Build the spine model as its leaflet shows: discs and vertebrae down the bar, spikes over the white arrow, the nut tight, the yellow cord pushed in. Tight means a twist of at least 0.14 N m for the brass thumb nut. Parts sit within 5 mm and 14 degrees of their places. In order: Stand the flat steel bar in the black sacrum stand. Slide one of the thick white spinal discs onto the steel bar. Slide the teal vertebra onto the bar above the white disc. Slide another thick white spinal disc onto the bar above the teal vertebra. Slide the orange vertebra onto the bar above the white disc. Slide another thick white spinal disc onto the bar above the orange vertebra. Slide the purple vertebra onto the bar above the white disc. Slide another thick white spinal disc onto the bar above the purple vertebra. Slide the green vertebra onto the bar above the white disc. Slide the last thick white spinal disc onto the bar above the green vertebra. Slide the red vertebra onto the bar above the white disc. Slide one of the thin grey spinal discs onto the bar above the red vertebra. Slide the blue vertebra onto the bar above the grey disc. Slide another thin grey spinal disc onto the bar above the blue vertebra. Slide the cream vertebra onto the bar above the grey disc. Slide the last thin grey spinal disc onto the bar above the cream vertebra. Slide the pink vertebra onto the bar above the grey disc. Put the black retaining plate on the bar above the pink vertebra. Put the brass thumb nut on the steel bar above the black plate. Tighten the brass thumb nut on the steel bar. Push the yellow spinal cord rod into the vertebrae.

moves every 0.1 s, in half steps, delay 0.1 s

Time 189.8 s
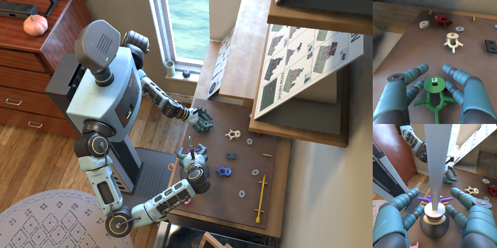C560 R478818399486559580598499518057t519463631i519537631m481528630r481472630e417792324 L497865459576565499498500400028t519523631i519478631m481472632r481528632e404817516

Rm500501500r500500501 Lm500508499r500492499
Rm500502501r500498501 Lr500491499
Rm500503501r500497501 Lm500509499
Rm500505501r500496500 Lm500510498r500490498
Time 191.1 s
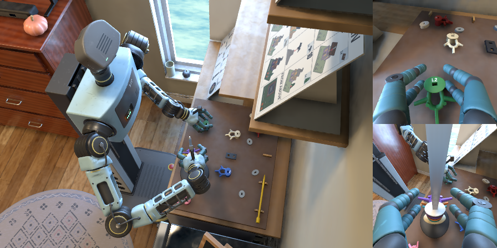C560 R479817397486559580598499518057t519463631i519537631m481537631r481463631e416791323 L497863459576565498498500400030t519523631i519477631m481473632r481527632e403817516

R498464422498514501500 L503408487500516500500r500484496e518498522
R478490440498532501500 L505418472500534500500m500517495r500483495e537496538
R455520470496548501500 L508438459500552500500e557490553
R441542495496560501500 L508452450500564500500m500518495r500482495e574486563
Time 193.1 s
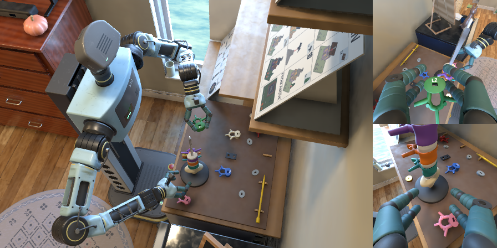C560 R465847378553564555572500430058t519463631i519537631m481537631r481463631e384768312 L486791415515566426402500481030t519523631i519476631m481474631r481527631e474799515

L453382461498512501500r500473490
L461406471498510501500m500527490
L472432478498508501500r500472490
L483462490m500528490
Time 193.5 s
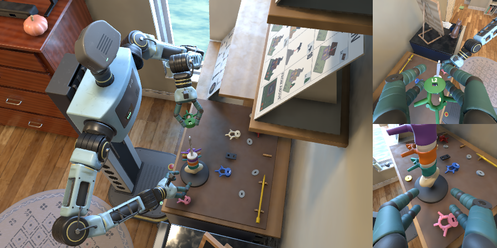C560 R465847378553564555572500430058t519463631i519537631m481537631r481463631e384768312 L479772409510566425401500488030t519523631i519476631m481474631r481526631e484791500

Lr500471489
Lm500529489
L499498502500500500500r500470489
Lr500470488
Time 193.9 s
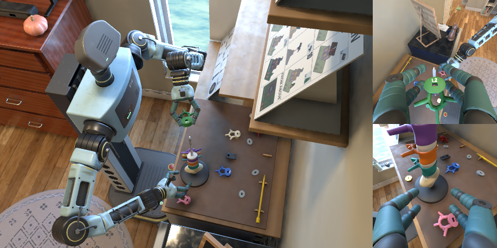C560 R465847378553564555572500430058t519463631i519537631m481537631r481463631e384768312 L477769407508565425401500489030t519523631i519476631m481474631r481526632e485789498

L499500502m500530489
Lm500530488r500469488
Lm500531488
L499500504r500468487
R499498504 L500500506m500532488
Lm500532487r500467487
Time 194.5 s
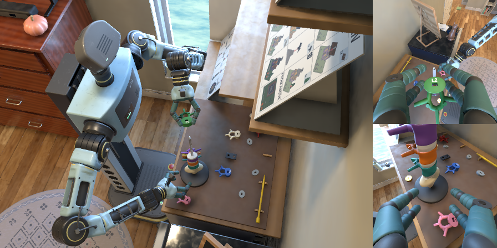C560 R465847378553564555572500430058t519463631i519537631m481537631r481463631e384768312 L477769408508566425401500489030t519523631i519476631m481474631r481526631e485789499

Lr500467486
Lm500533487
Lm500533486r500466486
Lm500534486r500466485
L499500496r500465485
L502500483500502500500
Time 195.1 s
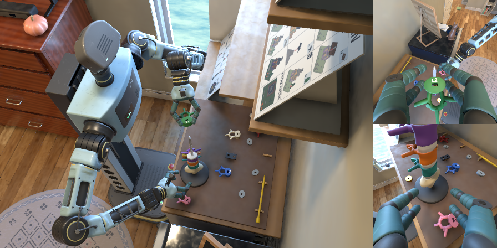C560 R465847378553564555572500430058t519463631i519537631m481537631r481463631e384768312 L478769408508566425401500489030t519523631i519476631m481474631r481526631e485789499

L503504464500504500500m500535485
L507506447500506500500r500464484
L506506443498506499500
L504504453498506499500m500536484
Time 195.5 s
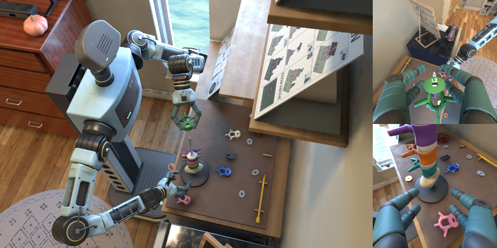C560 R465847378553564555572500430058t519463631i519537631m481537631r481463631e384768312 L479770401506566425400500492030t519523631i519476631m481474631r481526631e486789493

L501502471r500463483
Lm500537484
Lr500462483
L499498502m500537483r500462482
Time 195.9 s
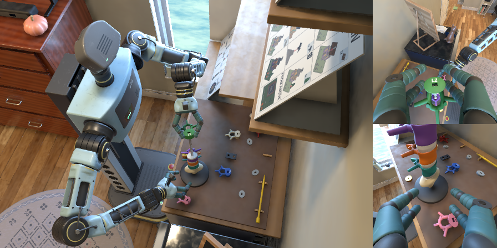C560 R465847378553564555572500430058t519463631i519537631m481537631r481463631e384768312 L479771395505565424400500494030t519523631i519476631m481474631r481526631e486788490

Lm500538483
Lr500461482
Lm500538482r500461481
Lm500539482
Lr500460481
L499498502m500539481
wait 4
L497500503
L497502503
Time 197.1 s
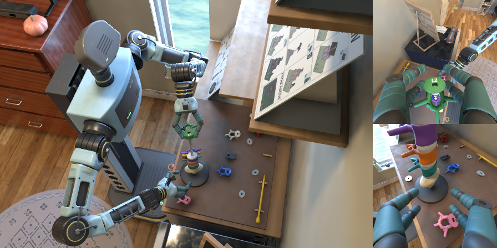C560 R465847378553564555572500430058t519463631i519537631m481537631r481463631e384768312 L479770395505565424400500494030t519523631i519476631m481474631r481526631e486788490

L497504503
L499506502
L499508502
L499510502
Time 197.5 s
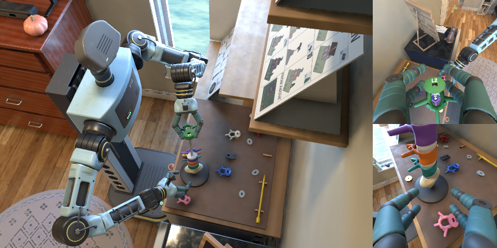C560 R465847378553564555572500430058t519463631i519537631m481537631r481463631e384768312 L479772395505565424400500494030t519523631i519476631m481474631r481526631e486789490

L499512502
L499512504
L499512504
L497510505
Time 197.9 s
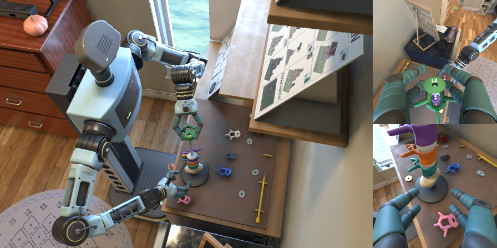C560 R465847378553564555572500430058t519463631i519537631m481537631r481463631e384768312 L479774395505565424400500494030t519523631i519476631m481474631r481526631e485790492

L497510503
L499512502
L499512502
L499510502
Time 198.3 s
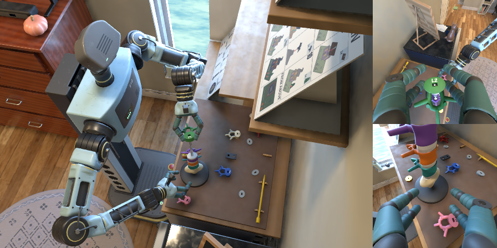C560 R465847378553564555572500430058t519463631i519537631m481537631r481463631e384768312 L479776395505565424400500494030t519523631i519476631m481474631r481526631e484792492

L499508502
L499508502
L499506502
hold
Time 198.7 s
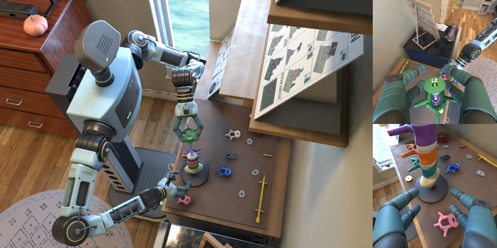C560 R465847378553564555572500430058t519463631i519537631m481537631r481463631e384768312 L479778395505565424400500494030t519523631i519476631m481474631r481526631e484793493

hold
hold
L497516505498500501500
L497536505496500499500
L497564505492500500500
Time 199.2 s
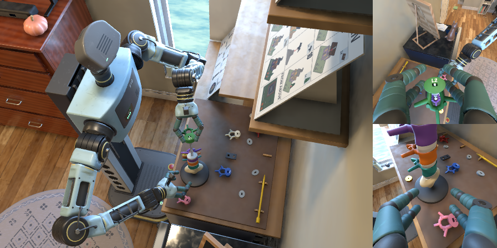C560 R465847378553564555572500430058t519463631i519537631m481537631r481463631e384768312 L479780395505565424400500494030t519523631i519476631m481474631r481526631e482795495

L497586505489500499500
L498604507489500499500
L496614507489500499500
L495612505
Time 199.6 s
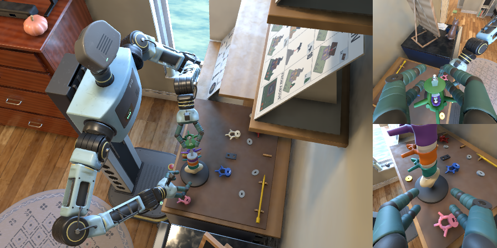C560 R465847378553564555572500430058t519463631i519537631m481537631r481463631e384768312 L479795395505560420400500494030t519523631i519476631m481474631r481526631e473804505

L495600505e457526542
L497572503e474512527
L499542502
L499520504
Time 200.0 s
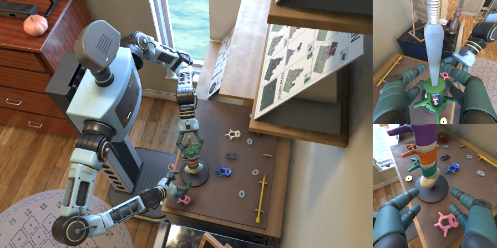C560 R465847378553564555572500430058t519463631i519537631m481537631r481463631e384768312 L479811395505558419400500494030t519523631i519476631m481474631r481526631e467808511

hold
hold
L499498502
hold
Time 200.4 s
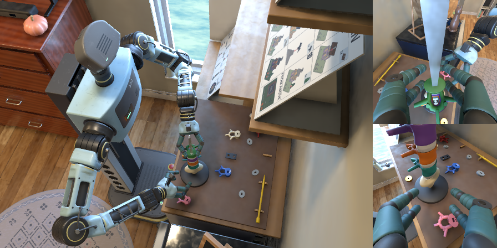C560 R465847378553564555572500430058t519463631i519537631m481537631r481463631e384768312 L479813395505558419400500494030t519523631i519476631m481474631r481526631e467808511

Lt500507500i500494500m500534484r500466484
Lt500514500i500486500m500527488r500473488
Lm500525489r500475489
Lm500523490r500477490
Lm500521491r500478491
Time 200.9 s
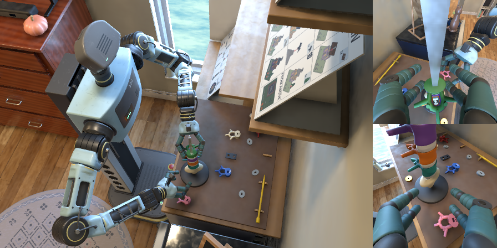C560 R465847378553564555572500430058t519463631i519537631m481537631r481463631e384768312 L479813395505558419400500494055t519536631i519464631m481474631r481527631e467808511

Lm500519492r500480492
Lm500517493r500482493
Lm500515494r500484494
Lm500514496r500486495
Lm500512497r500488496
Lm500510498r500490497
Lm500508498r500492497
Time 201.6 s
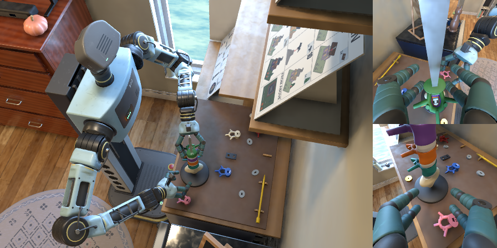C560 R465847378553564555572500430058t519463631i519537631m481537631r481463631e384768312 L479813395505558419400500494058t519537631i519463631m481473629r481527630e467808511

Lm500507499r500494498
Lm500505499r500495499
Lm500503500r500497500
Lm500501500r500499500
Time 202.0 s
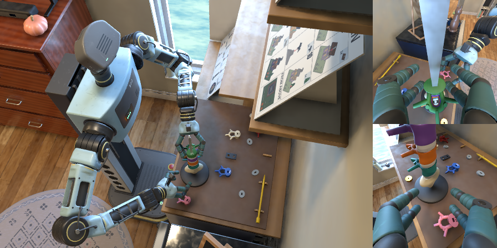C560 R465847378553564555572500430058t519463631i519537631m481537631r481463631e384768312 L479813395505558419400500494058t519537631i519463631m481472630r481528630e467808511

Lm500500501r500500501
Lm500498501r500502501
Lm500497501r500504501
Lm500495501r500505501
Lm500493500r500507500
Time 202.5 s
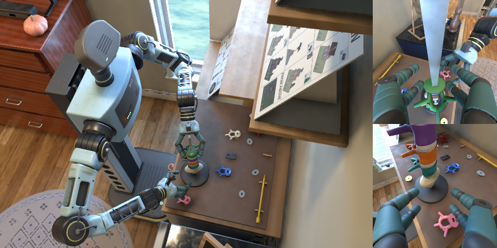C560 R465847378553564555572500430058t519463631i519537631m481537631r481463631e384768312 L479813395505558419400500494058t519537631i519463631m481470631r481530631e467808511

Lm500494500r500506500
L497498505
L495488522
L495476545
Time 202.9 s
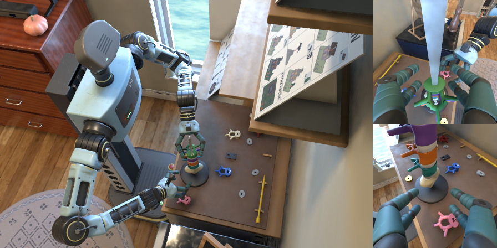C560 R465847378553564555572500430058t519463631i519537631m481537631r481463631e384768312 L479813396505558419400500494058t519537631i519463631m481464631r481536631e467808512

L497464577500498500500m500499500
L506460602498496501500
L534478613498484499500
L561500614496474499500
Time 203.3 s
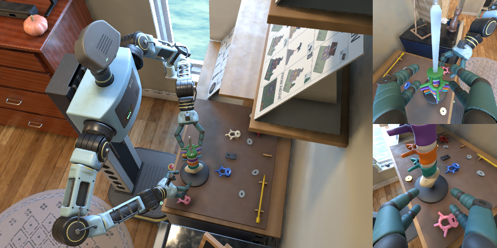C560 R465847378553564555572500430058t519463631i519537631m481537631r481463631e384768312 L479807409507558419400500491058t519537631i519463631m481463631r481537631e463802527

L581518611496466499500
L586526610495464497500
L590530609495462497500
L594532606495460497500
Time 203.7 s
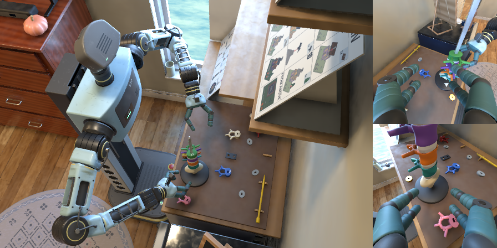C560 R465847378553564555572500430058t519463631i519537631m481537631r481463631e384768312 L494810429523555420404500472058t519537631i519463631m481463631r481537631e453790546

L598532600493458498500
L600534592495456495500
L593532579495448497500
L586532567497440497500e465554484
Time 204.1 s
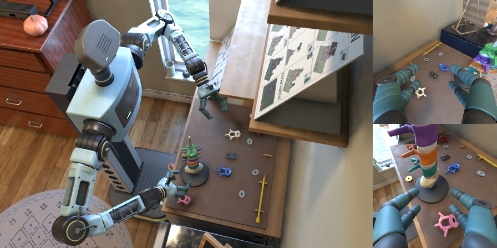C560 R465847378553564555572500430058t519463631i519537631m481537631r481463631e384768312 L511815446544552427414500449058t519537631i519463631m481463631r481537631e448783552

L581532555499434498500
L579530548499432498500
L578532539499430498500
L575534532499430498500
